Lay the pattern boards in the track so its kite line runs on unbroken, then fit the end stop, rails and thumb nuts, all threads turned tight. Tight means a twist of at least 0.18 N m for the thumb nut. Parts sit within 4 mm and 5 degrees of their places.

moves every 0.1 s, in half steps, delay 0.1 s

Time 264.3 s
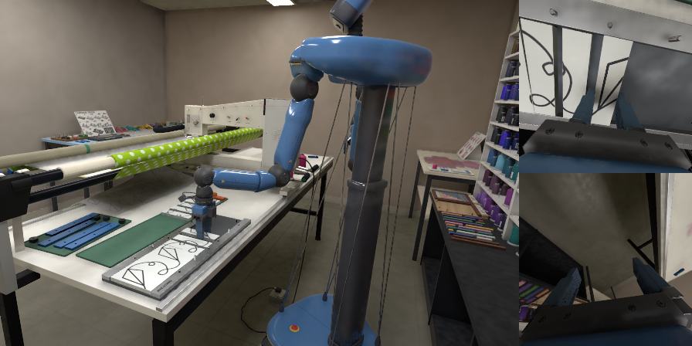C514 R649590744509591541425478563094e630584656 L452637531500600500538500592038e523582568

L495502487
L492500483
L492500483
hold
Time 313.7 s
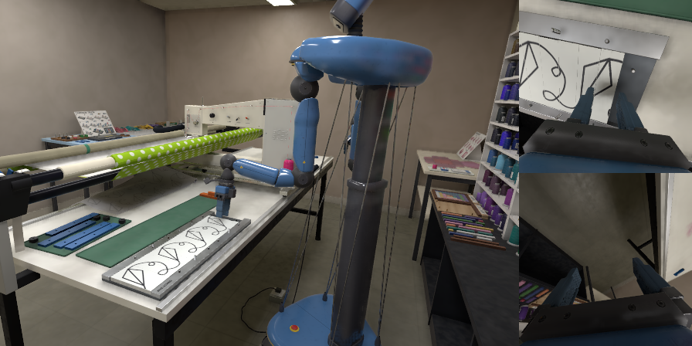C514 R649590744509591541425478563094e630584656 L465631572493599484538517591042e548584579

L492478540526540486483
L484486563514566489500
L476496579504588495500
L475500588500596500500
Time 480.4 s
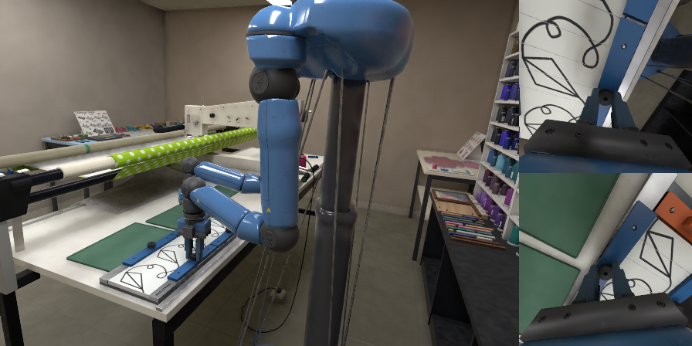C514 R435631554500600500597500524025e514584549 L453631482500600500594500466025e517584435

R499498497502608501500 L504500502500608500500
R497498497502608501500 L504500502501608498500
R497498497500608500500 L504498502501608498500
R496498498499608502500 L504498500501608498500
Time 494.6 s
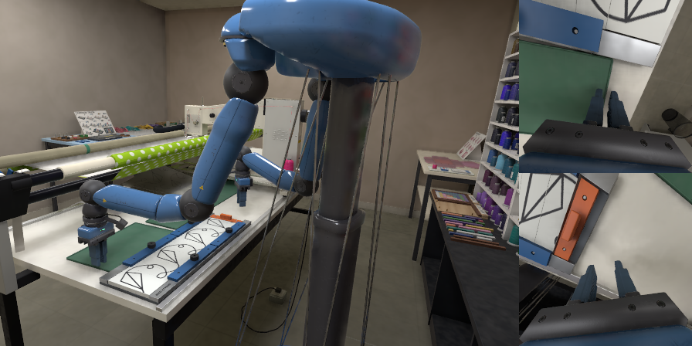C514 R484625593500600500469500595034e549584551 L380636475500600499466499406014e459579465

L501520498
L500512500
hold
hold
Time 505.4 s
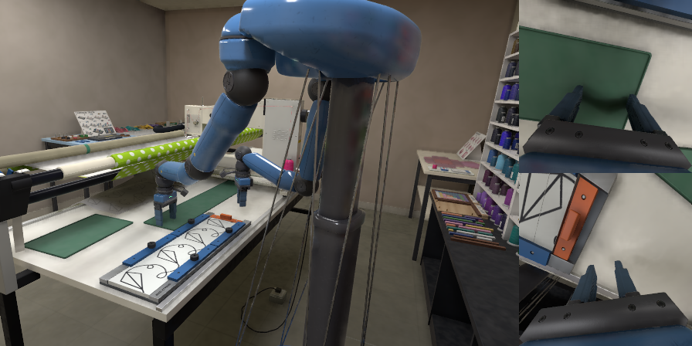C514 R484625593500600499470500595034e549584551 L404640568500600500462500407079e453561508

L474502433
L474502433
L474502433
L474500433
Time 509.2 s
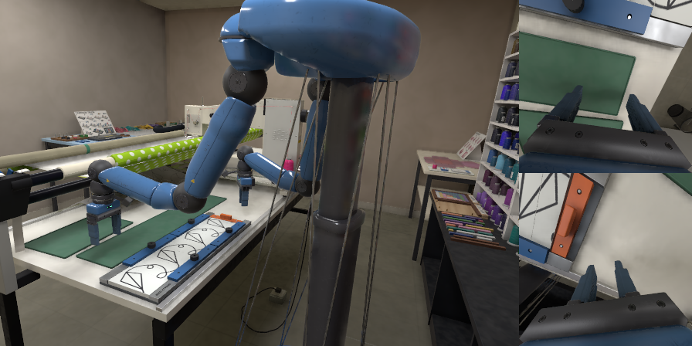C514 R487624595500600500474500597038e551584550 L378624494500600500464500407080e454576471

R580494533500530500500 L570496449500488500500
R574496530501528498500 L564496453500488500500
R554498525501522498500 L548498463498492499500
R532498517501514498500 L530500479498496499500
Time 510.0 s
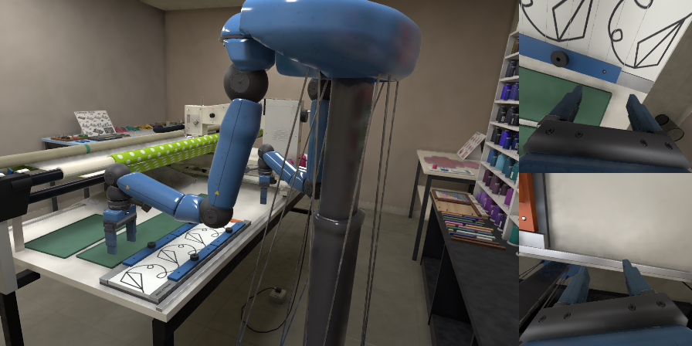C514 R509623604500600500503500600060e558584544 L396623480500600500475499403080e473583464

L499484502502500505500
L497468501503500512500
L496450500504500520500
L493436501505500527500
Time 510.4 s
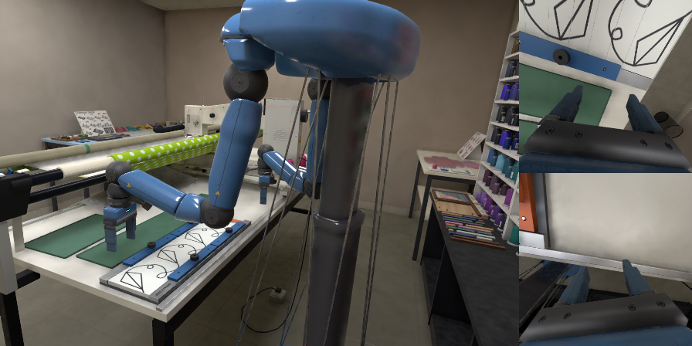C514 R509623604500600500503500600060e558584544 L396620480495600501475500403080e474583464

L493432501504500529500
L495438502505500527500
L495452502504500520500
L497470501503500512500
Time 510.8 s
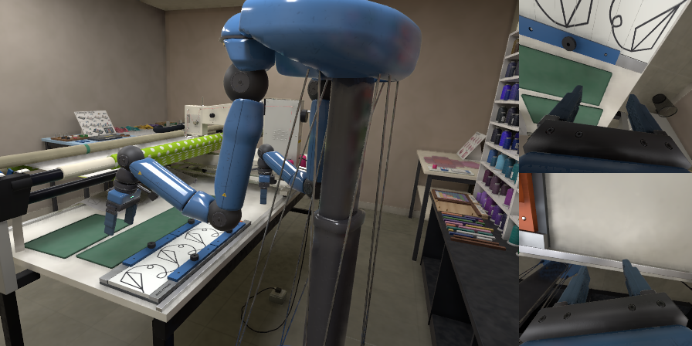C514 R509623604500600500503500600060e558584544 L395606480475597505475498403080e480584463

L497486501
hold
hold
hold
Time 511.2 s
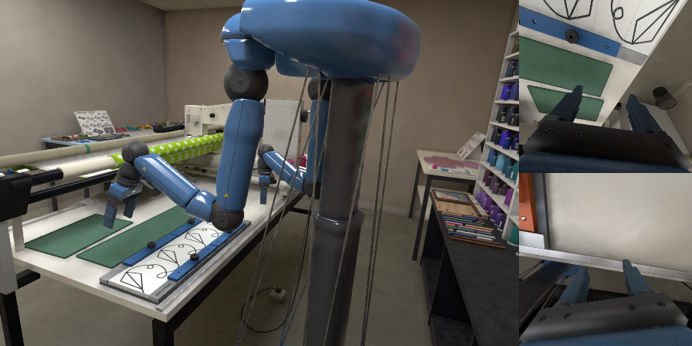C514 R509623604500600500503500600060e558584544 L394602481470595506475498403080e481584463

hold
hold
hold
hold
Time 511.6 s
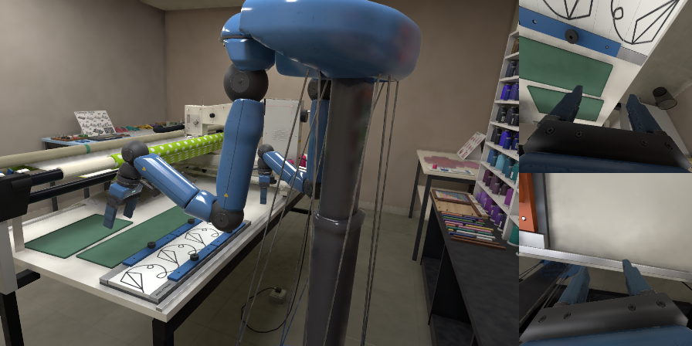C514 R509623604500600500503500600060e558584544 L394602481470595506475498403080e481584463

hold
hold
hold
hold
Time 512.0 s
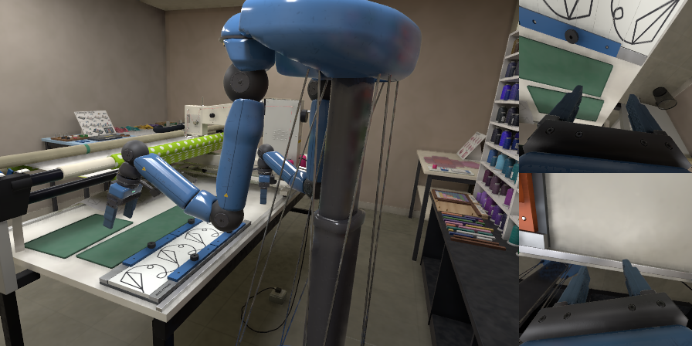C514 R509623604500600500503500600060e558584544 L394602481470595506475498403080e481584463

done
